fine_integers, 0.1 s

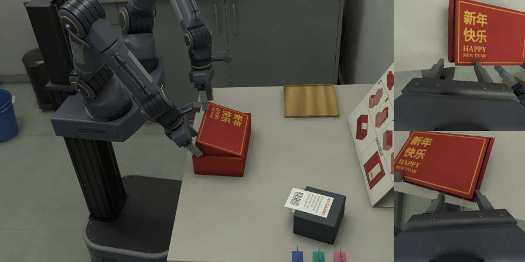R 403 -263 918, 34 33 -88, 39 -90 -18, 74. L 399 -85 952, 10 -18 -98, 7 -98 19, 74. Base. Camera 816 -1382 1885, -27 74 -61, 96 26 -10
40297,-26298,91769,-27660,-5177,-5879,7416,39903,-8470,95196,29463,1166,1412,7392,0,0,0

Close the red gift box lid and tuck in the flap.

39937,-26712,91880,-27115,-6462,-5281,7473,39618,-8516,94332,30401,1143,1356,7376,-8,2,0
